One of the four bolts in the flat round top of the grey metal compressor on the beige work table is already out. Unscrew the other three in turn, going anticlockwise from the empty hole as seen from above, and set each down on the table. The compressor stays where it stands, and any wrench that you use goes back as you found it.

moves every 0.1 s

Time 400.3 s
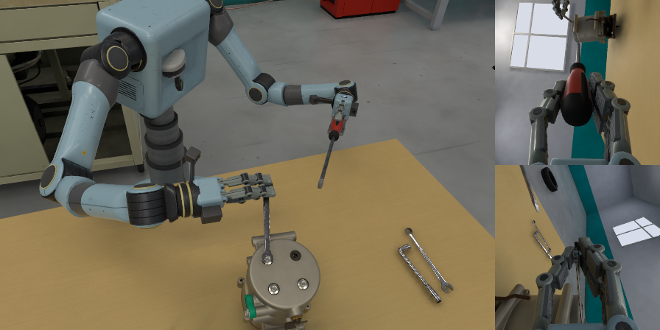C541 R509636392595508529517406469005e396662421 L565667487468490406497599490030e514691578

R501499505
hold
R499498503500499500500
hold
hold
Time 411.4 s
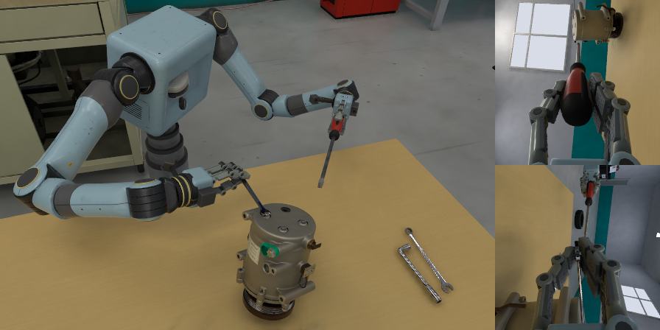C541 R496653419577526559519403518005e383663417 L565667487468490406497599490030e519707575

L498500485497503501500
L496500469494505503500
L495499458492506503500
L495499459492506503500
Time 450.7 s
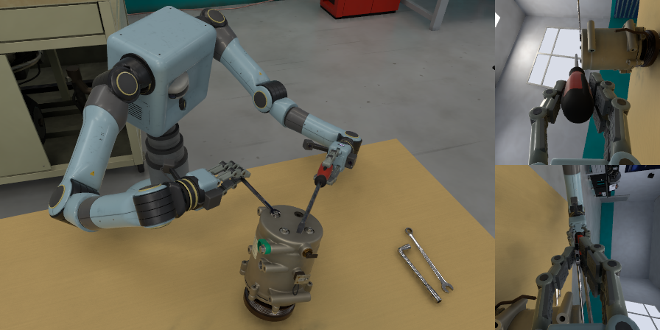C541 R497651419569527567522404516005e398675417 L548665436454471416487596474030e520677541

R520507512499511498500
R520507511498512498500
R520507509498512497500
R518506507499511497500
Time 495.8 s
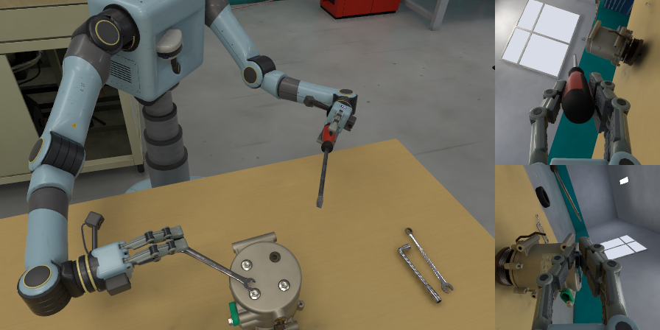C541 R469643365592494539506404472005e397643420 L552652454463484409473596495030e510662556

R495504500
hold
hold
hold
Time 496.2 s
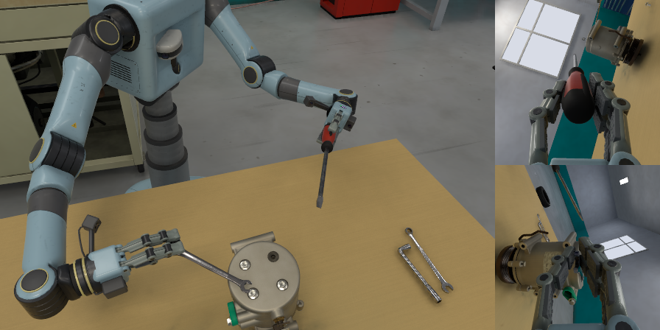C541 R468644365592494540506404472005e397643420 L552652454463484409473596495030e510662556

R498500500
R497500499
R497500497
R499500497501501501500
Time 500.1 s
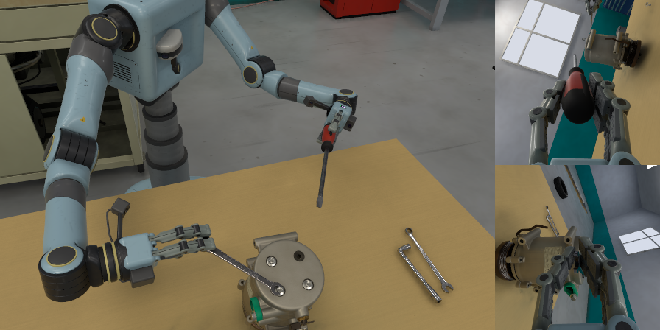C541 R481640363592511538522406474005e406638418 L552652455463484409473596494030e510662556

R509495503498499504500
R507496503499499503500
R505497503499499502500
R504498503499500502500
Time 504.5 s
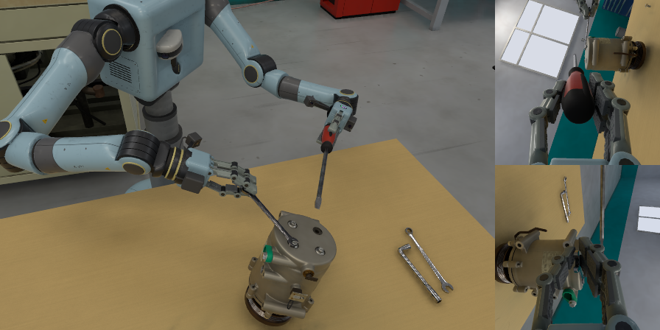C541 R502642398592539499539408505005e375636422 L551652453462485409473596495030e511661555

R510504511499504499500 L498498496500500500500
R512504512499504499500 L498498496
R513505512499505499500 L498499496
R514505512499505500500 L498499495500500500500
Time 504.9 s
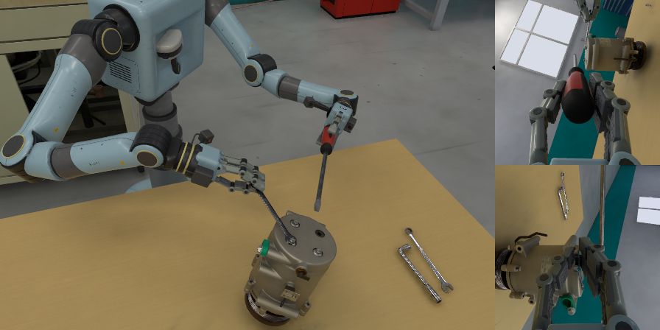C541 R507644402592538491538408504005e379645425 L551651451462485409473596495030e511660554

R515505512499505500500 L498500495
R516505511499505499500 L498501495
R516505510499505499500 L498503496501501499500
R516505509499505499500 L498503496
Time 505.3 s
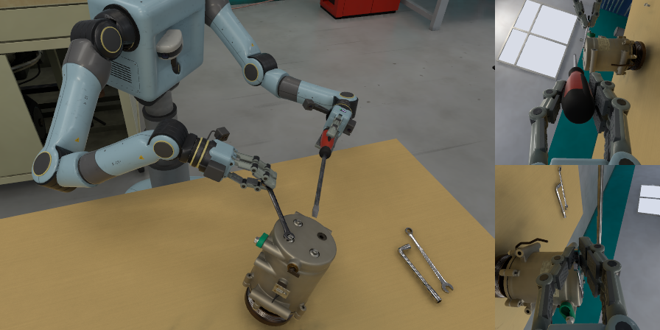C541 R512646406592537484538407503005e389659430 L550652449462486409473596496030e511659553

R516505508498506499500 L499503495
R516506507497508499500 L499504496
R515505506497510499500 L498504496
R513505505497510499500 L498504497500500500500
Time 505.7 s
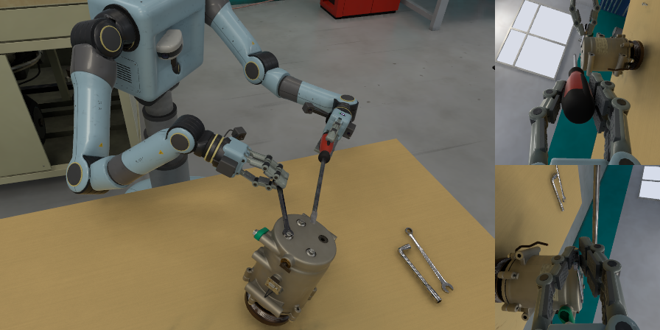C541 R518648408590535472537407502005e402672439 L549654448461487409474596497030e512657552

R512504504498509499500 L499503497
R510504503498508499500 L499503497
R509503502498507499500 L499502497
R507502502499505500500 L499502498
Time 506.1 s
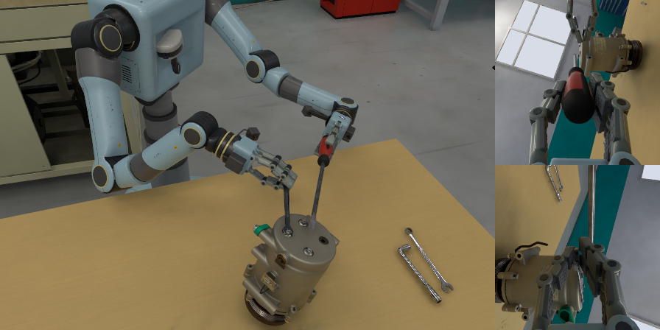C541 R523649409586532460535407501005e413680450 L549656446461487409474596497030e512655551

R505501501499504500500 L499501499
hold
hold
hold
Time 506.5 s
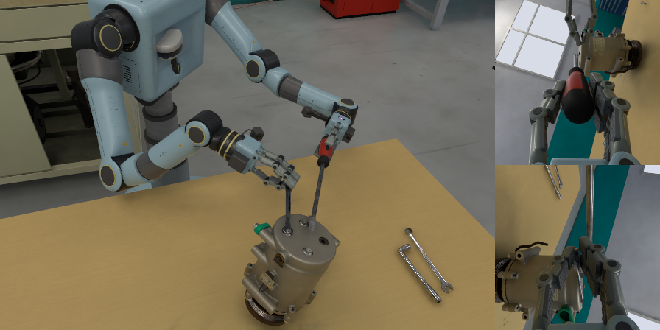C541 R524650409584532457536407501005e416682453 L549656446461487409474596497030e513655551

L499499497501500500500
L499499494503501499500
L498499493503501499500
L498500495503500499500
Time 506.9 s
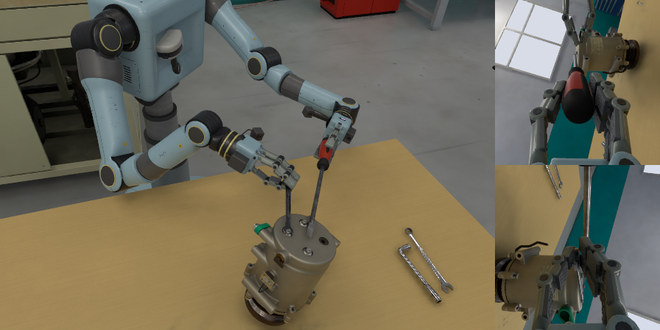C541 R524650409584532457536407501005e416682453 L549656444460490409475597501030e514652550

R497499501501498500500 L498502497
R494497501502496500500 L498503499
R492496501503494500500
R491495501503494500500
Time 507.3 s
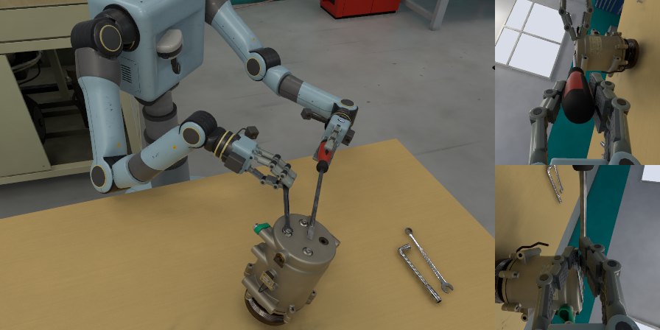C541 R522649410587533463536407501005e412680449 L548657443461490408474597501030e513652550

R494494502502495500500
R498493501501498500500
R502492501
R503492501 L500500500501501500500
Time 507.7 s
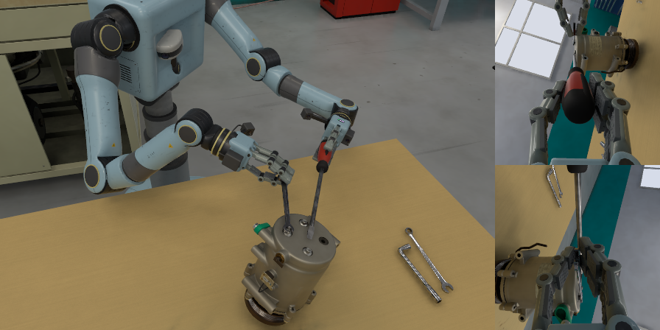C541 R521647410588533466536407500005e410677445 L548657443461490409475597501030e513652550

hold
L499499500
hold
hold
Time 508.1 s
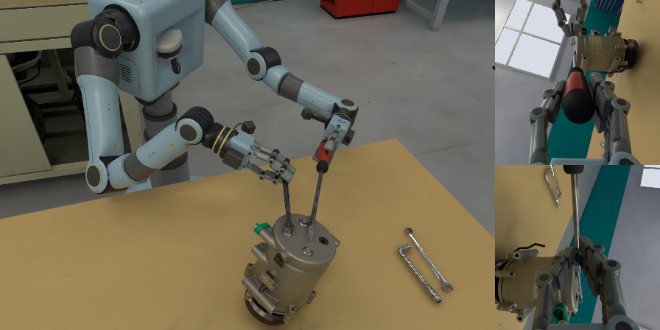C541 R522646410588533466536407500005e411677445 L548657443461490409474597501030e513652550

hold
R496497501500498500500 L499500500
R493495501501495500500 L499501500
R489494500502492501500
R486495500503490501500
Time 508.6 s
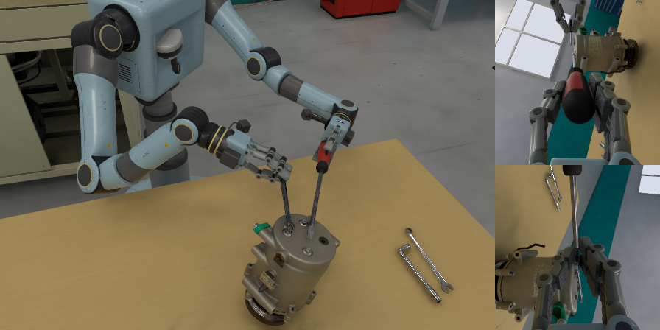C541 R519644410589534471536407501005e406673440 L548658443461490409474597501030e513652550

R482494500503487501500
R479493499504485501500
R476492497505483502500
R474492496506482502500
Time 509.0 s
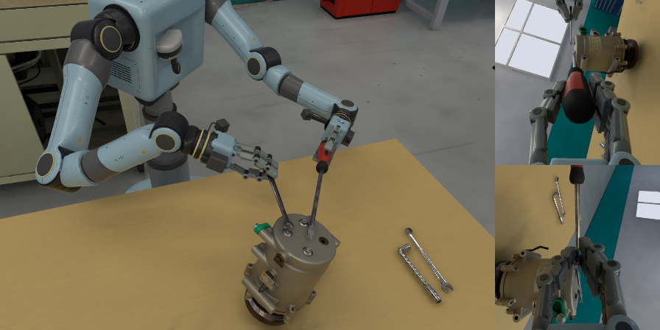C541 R512642410592537491538407503005e389657429 L548658443461490409474597501030e513652550

R473491493506481502500
R473490491506480501500
R474489488506480501500
R475490487507480502500
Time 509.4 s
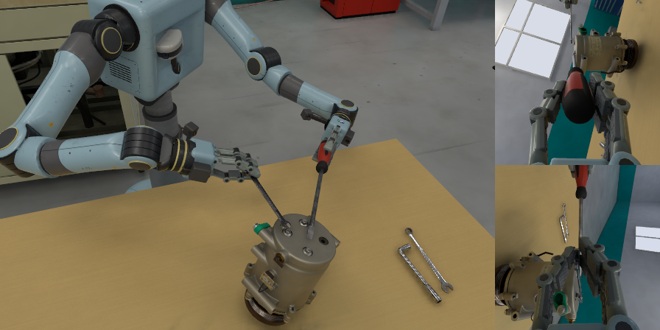C541 R501639407590539519539408506005e378639422 L548658443461490409474597501030e513651550

R476490486506480502500
R478491487506480501500
R481494487505482501500
R483496488505483501500
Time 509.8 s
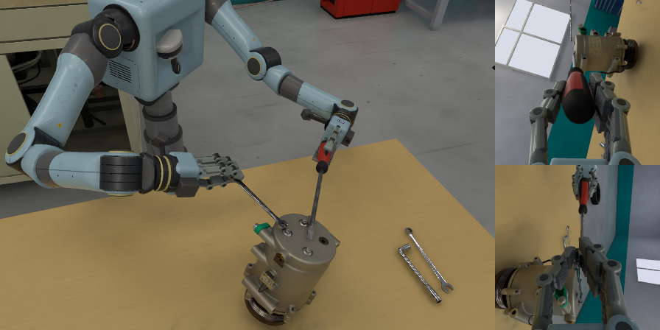C541 R492635401581538545539408508005e387642421 L548658443461490409474597501030e513652550

R486499489504485501500
R488500490504488501500
R491501492503491501500
R494502495501493501500
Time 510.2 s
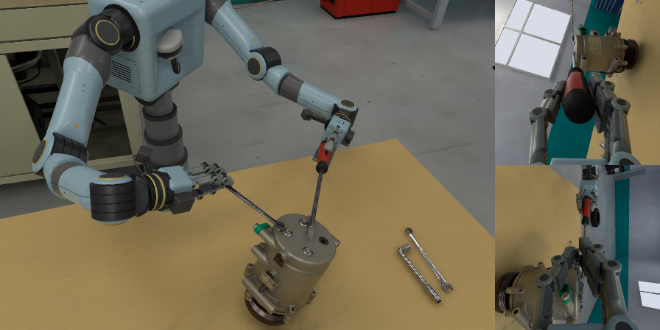C541 R487635397572536559538408510005e399644420 L548658443460490409474597501030e513652550

R497502498500495501500
hold
hold
hold
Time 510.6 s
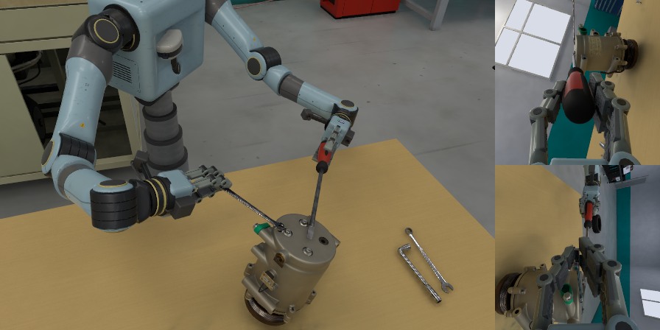C541 R486636396569537563539408511005e403644420 L548658443460490409474597501030e513651550

R500499500
R502500499501499500500
R504501497
R507502497
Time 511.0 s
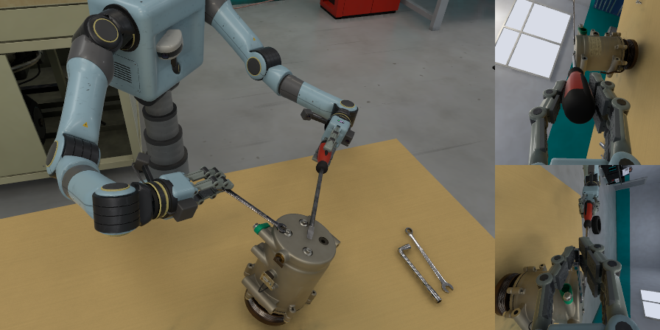C541 R487636395568536564539408511005e405644420 L548658443460490409474597501030e513651550

R506501498
R505501498
R503500499
hold
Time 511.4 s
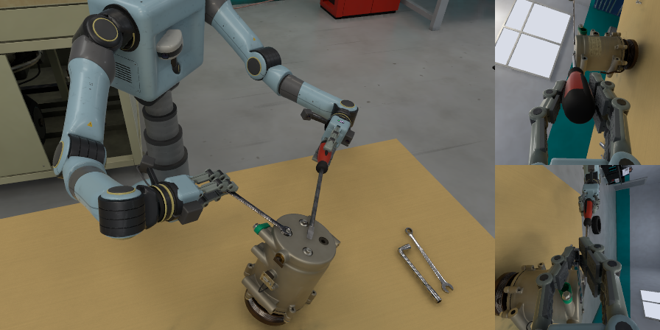C541 R489637394568536564538408511005e408644420 L548658443460490409474597501030e513651550

hold
R499500500500499500500
hold
hold
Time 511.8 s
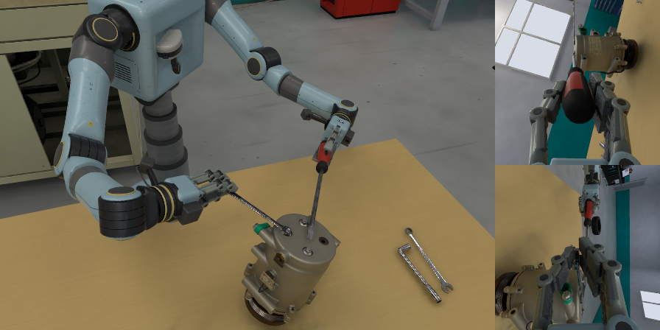C541 R489637394568536564538408511005e409644420 L548658443461490409474597501030e513651550

R500499501
R501500502500501500500
R502501503499503500500
R503502504499505499500 L500498501
R504502506499506499500 L501496501
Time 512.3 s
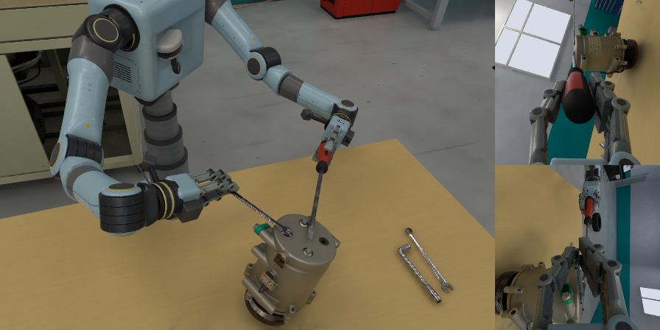C541 R490637395570537561538408511005e406645420 L548658443460490409474597501030e513652550

R504502507499506500500 L502492501
R503502506499505500500 L503487501
R503502506499504500500 L504485503
R503502507499503500500 L504485506
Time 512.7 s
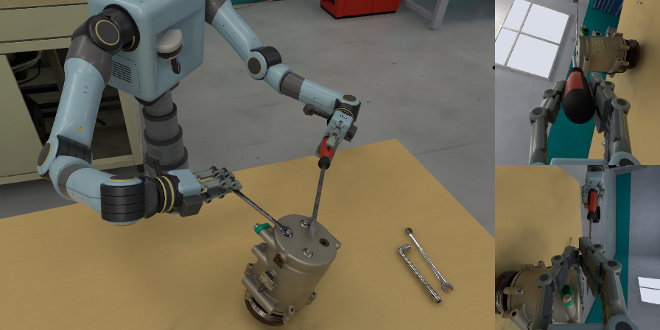C541 R492638397575537555538408510005e399646421 L549654443460492409475597502030e514651550

R503502509499502501500 L503487510
R503503511498501500500 L503489514498499501500
R504505514498501499500 L503493518497499501500
R505506516498502499500 L503495521497499501500
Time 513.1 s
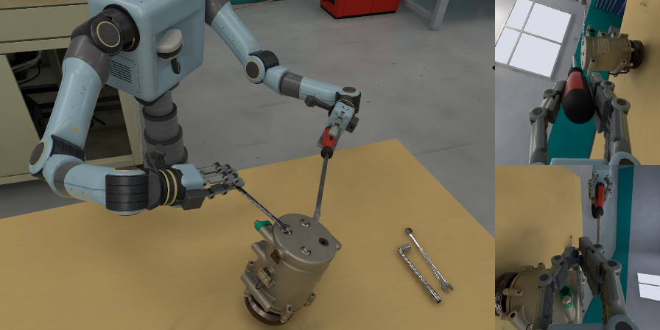C541 R493640401577538552538408511005e394647422 L551650448461490408474597501030e512657552

R506507518497502499500 L503497524497499501500
R507508519497502499500 L503500525
R508510520497502498500 L503504523497499501500
R508511520497502497500 L504505520
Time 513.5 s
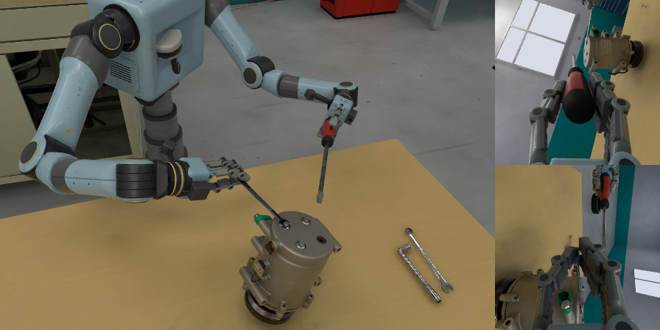C541 R496643408579539547537408514005e388648423 L552650458463487408473596498030e510664558

R509511519496502497500 L503506515
R509511519496502497500 L502504511499500500500
R510512518497502497500 L501503507
R510512517497502497500 L500501504
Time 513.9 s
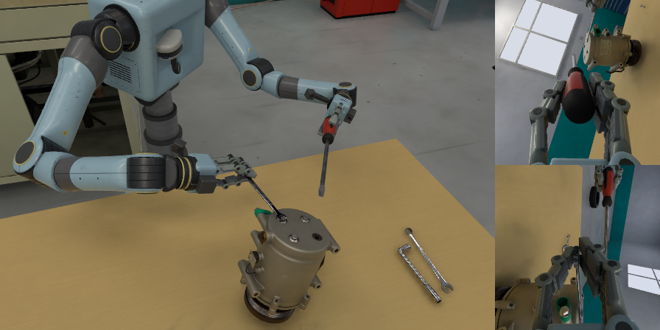C541 R500648416583538542533407518005e384650425 L553652463463486408473596496030e509667561

R510511515497502497500
R510510513497502497500
R510509511497501497500
R509508510498501497500
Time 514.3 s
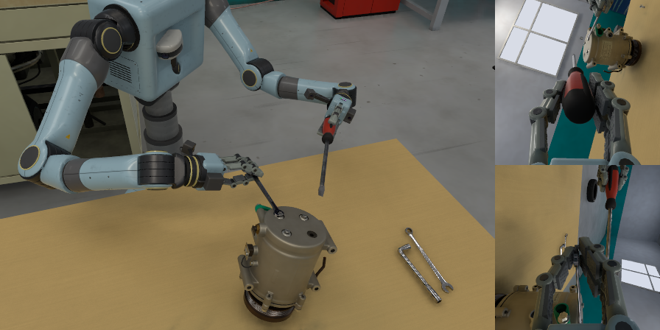C541 R505652421586535537529407521005e385655428 L553652463463486408473596496030e509668561

R508507508498501497500
R507505506499501498500
R506504505499500498500
R505503504499500499500 L499499500499500501500
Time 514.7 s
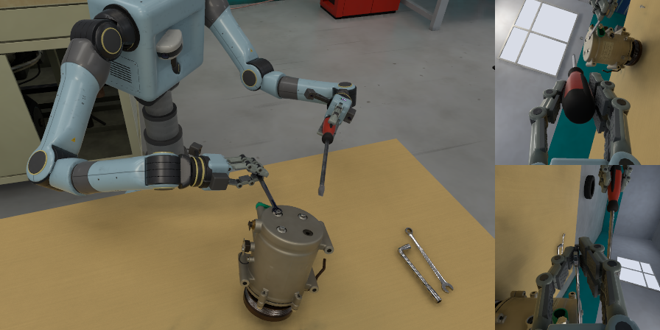C541 R507654423587533535527406522005e386660431 L553652463463486408473596496030e509667561

hold
R500500502500500500500
R500500501
hold
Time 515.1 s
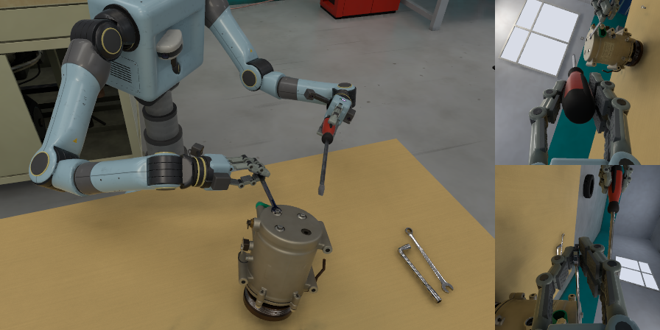C541 R508655424588533535526406523005e387661431 L553652463463485408472596496030e509668561

R500500500500500500500
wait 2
R500499501
L500498501
R500498501
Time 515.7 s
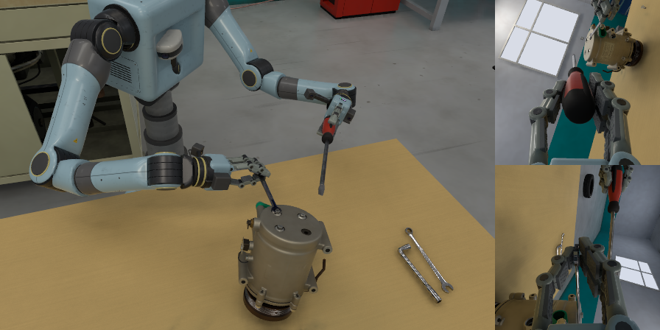C541 R509655424588532534526406523005e387661432 L553652463463485408472596496030e509668561

Re499502497 Le501507499
Re499503494 Le501512498
R500499500e498505492 L500499500e501516497
Re499505492 Le501517497
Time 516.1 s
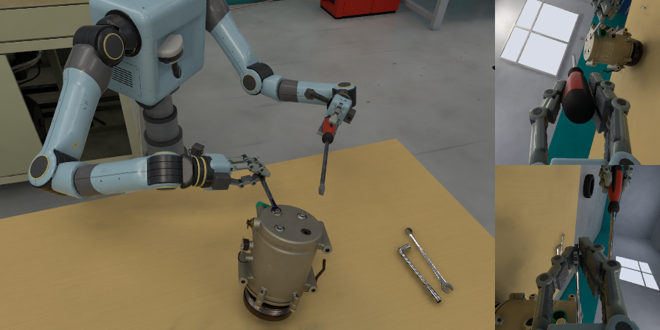C541 R509655424588533535526406523005e387662430 L553652463463485408472596496030e509671561

R500498500e499505490 Le502519496
Re498506490 Le502521496
Re499505489 Le503521495
R500498500e498505489 Le504521495
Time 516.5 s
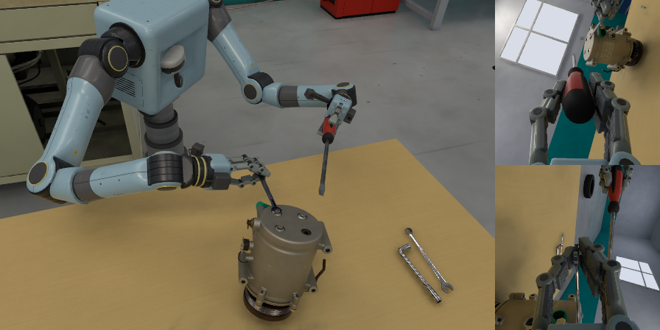C541 R509655424588533535526406523005e386664426 L553652463463486408472596496030e510679559

Re499505489 Le504521495
Re499505490 Le504521494
Re499503494 Le503512496
Re499503493 Le504514495
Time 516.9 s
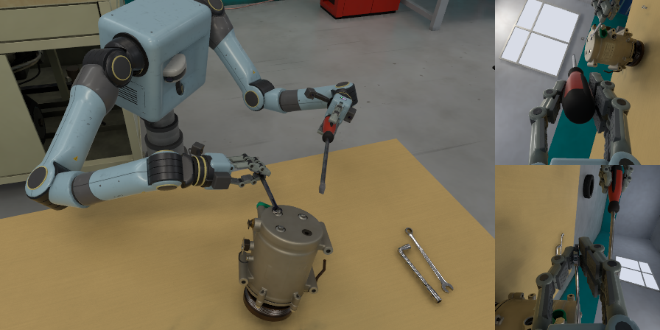C541 R508655424588533535526406523005e386666423 L553651463463485408472596496030e512685558

R500501500499500499500e499505491 Le505521494
Re500505491 L500499500e506520494
Re501505492 Le506519493
Re500505493 Le506517494
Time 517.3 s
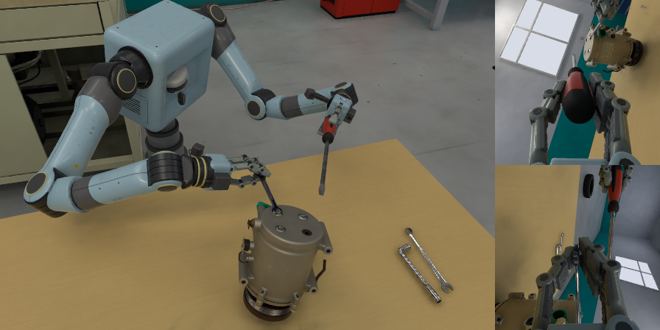C541 R508655424588533534526406523005e386668419 L553652463463486408472596496030e514693555

Re500504495 Le504513496
R500500500e501503497 L500499500e503508497
Le501505499
L500501501
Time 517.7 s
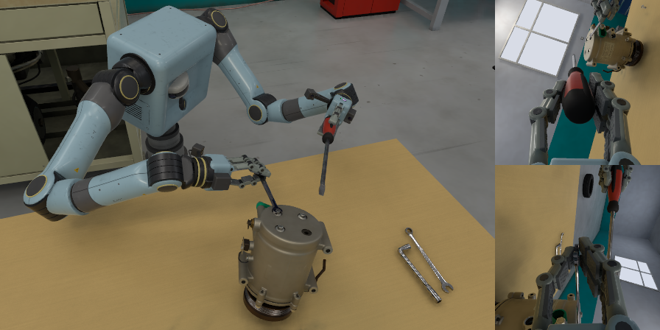C541 R509655424588532534525406523005e386669418 L553652463463485408472596496030e515697554

hold
hold
hold
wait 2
L498500496499500499500
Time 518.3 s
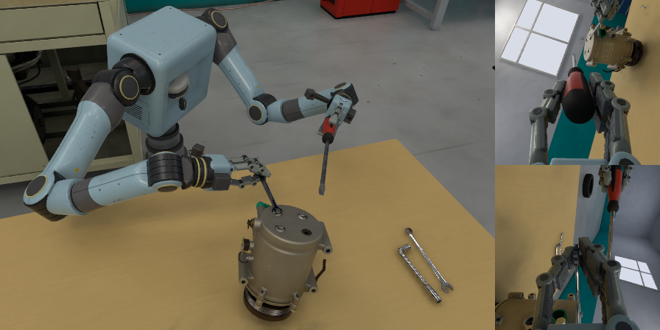C541 R509655424588532534525406523005e386669418 L553652463463485408472596496030e515698554

L497501491498501498500
L495502485497502497500
L494504482496503497500
L492506477495504496500
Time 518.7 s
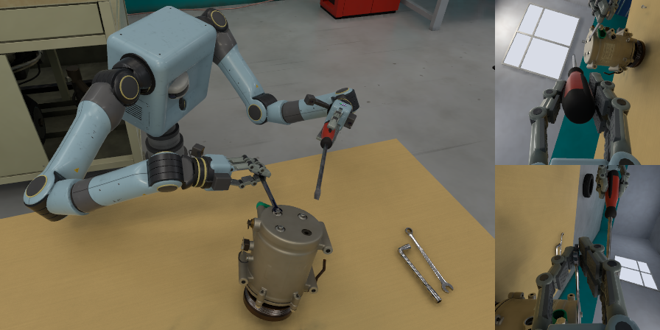C541 R509655424588532534525406523005e386669418 L552653458460483410475597493030e515695551

L492508474494504496500
L492511473494504495500
L492514474495503495500
L493514476495503496500
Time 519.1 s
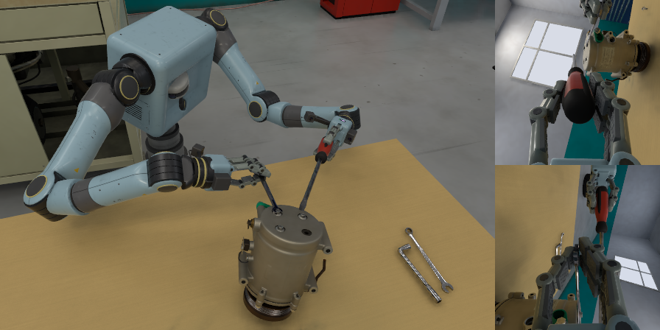C541 R509655424588532534525406523005e386669418 L549657448454479413480597487030e515689546

L494513478496503496500
L495511483497502497500
L497508489498501498500
L498504495
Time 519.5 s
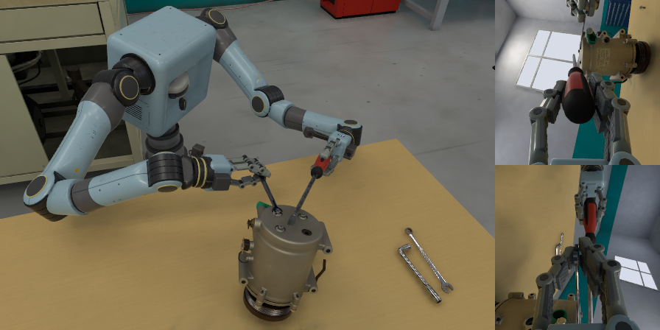C541 R509655424588532534525406523005e386669418 L546663440450477417484597482030e518682543

L499501498499500499500
hold
hold
hold
L498500497500501500500
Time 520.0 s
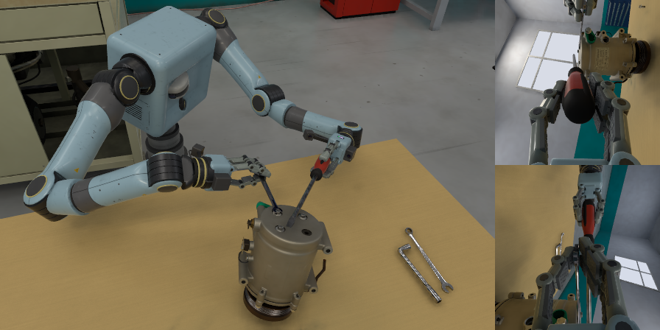C541 R509655424588532534525406523005e386669418 L546663439450477417485597482030e518681542

L497503493500501501500
L496504493
L497505496
L498504498
